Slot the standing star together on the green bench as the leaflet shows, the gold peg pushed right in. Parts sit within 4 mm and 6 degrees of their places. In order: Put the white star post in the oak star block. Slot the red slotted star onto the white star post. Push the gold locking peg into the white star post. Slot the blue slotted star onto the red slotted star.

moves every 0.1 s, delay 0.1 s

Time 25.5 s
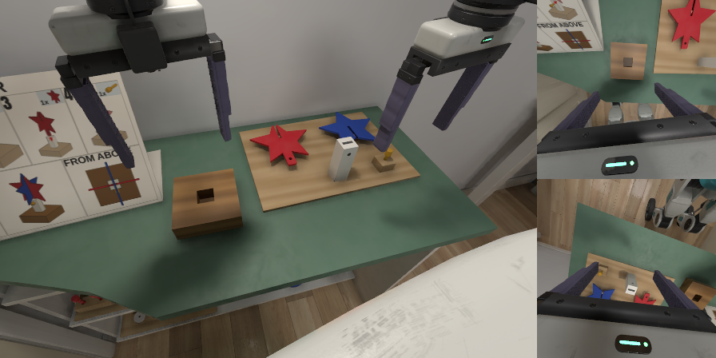C549 R557566334500600500409500459128e614505285 L462559318500600500591500541128e409511268 E476549

hold
B500500502
B499500508
B497500517
B496500525
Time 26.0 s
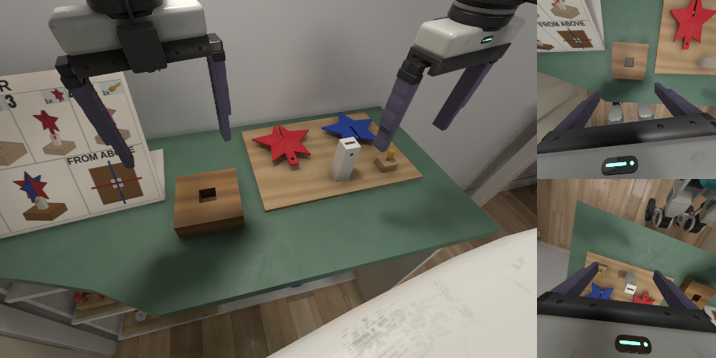C549 R557566334500600500409500459128e615505285 L462559318500600500591500541128e410511269 E476549

R499500500 B495500533
L499500500 B494500540
B493500547
B492499554
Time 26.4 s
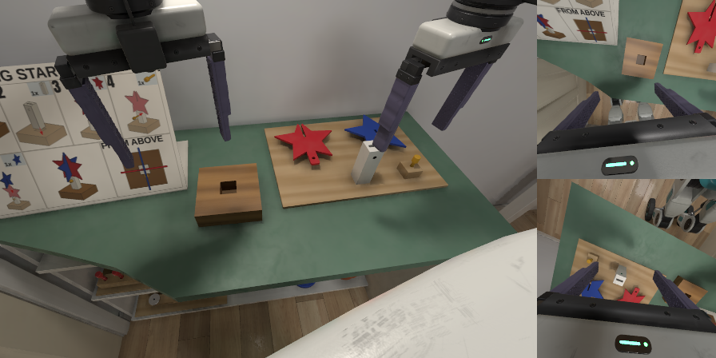C549 R557566334500600500409500459128e615505284 L462559318500600500591500541128e410511270 E476549

R499499500 B490499560
B489499565
B489500570
L499500499 B489500574
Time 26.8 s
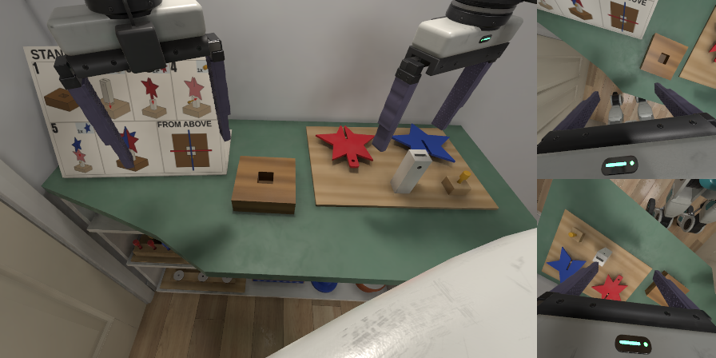C549 R557566334500600500409500459128e616504283 L462559318500600500591500541128e410511271 E476549

B489499577
B488499579
B488499580
B488499581
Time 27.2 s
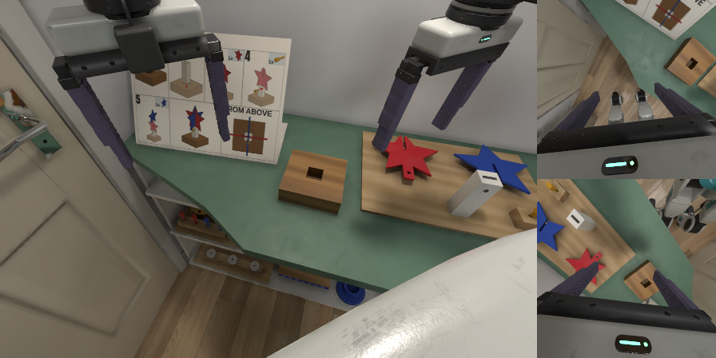C549 R557566334500600500409500459128e616504283 L462559318500600500591500541128e410511272 E476549

B487499581
B487499579
R500500500 B488499577
B489499575
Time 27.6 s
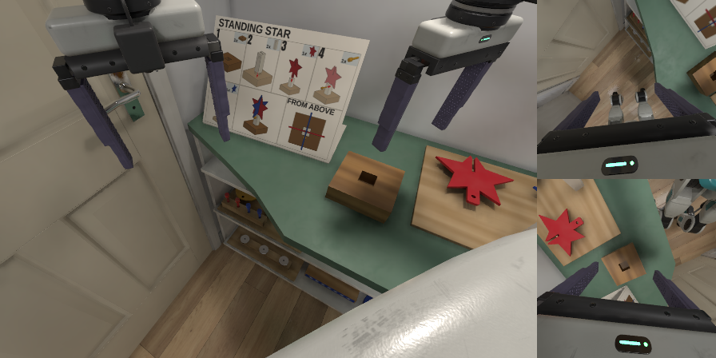C549 R557566334500600500409500459128e616504283 L462559318500600500591500541128e410511272 E476549

B490499571
B490499566
B490500561
B491500556
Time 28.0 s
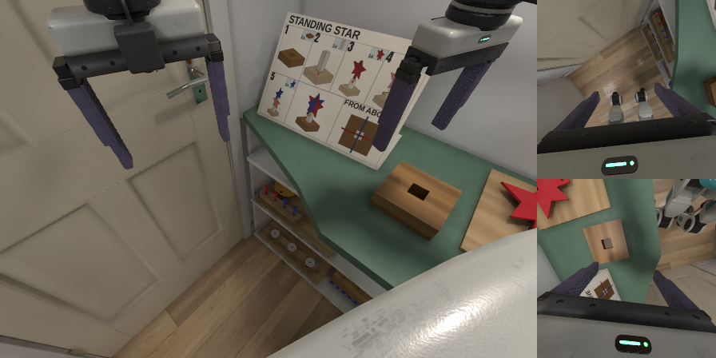C549 R557566334500600500409500459128e615504283 L462559318500600500591500541128e410511271 E476549

B493500549
R501500500 L501500501 B494500542
B495500535
B496499527
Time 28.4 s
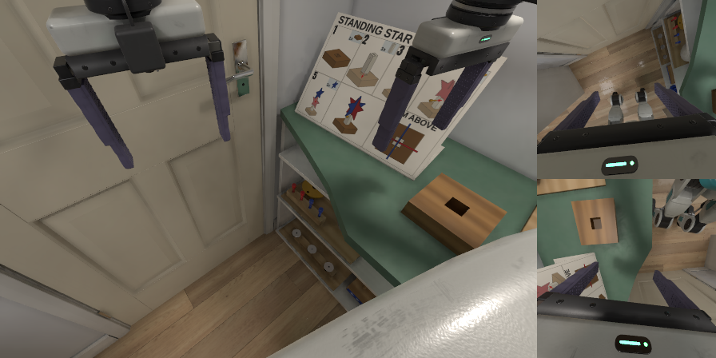C549 R557566334500600500409500459128e615504284 L462559318500600500591500541128e410511270 E476549

B497499519
R501501500 B498500510
L501500500 B497501502
B490500493
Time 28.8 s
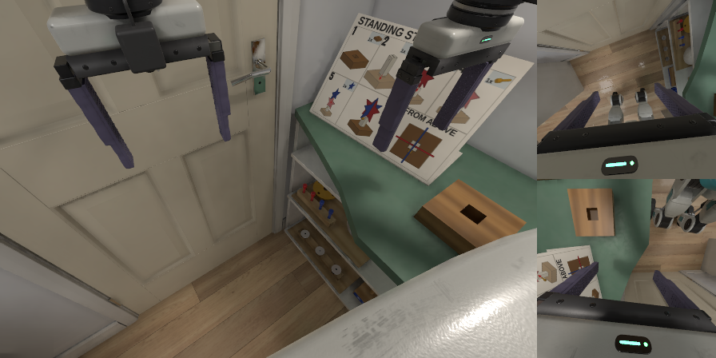C549 R557566334500600500409500459128e614504286 L462559318500600500591500541128e409511268 E476549

B477500484
B463501475
R502498497 L502498498 B452502468
L501499499 B444502463
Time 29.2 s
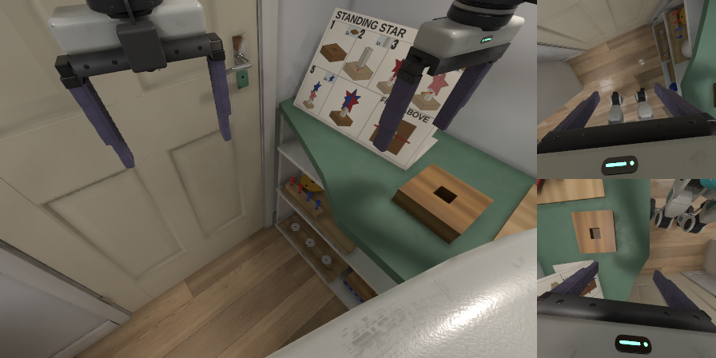C549 R557566334500600500409500459128e612505289 L463559318500600500591500541128e408511269 E476549

R501500499 B440502460
B440502460
B443502462
B450502466
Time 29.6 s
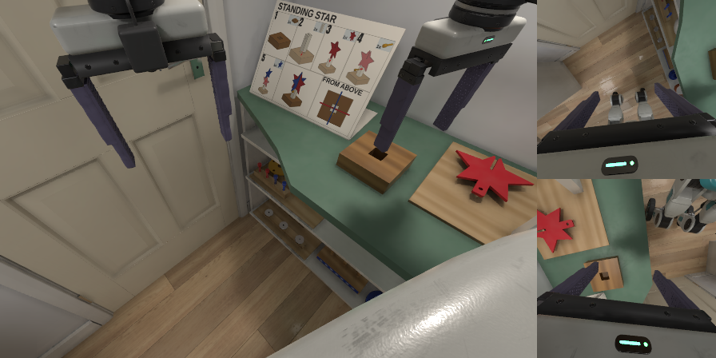C549 R557566334500600500409500459128e612505290 L463559318500600500591500541128e407511270 E476549

B459501471
B470501479
B484500489
R498500502 L498501501
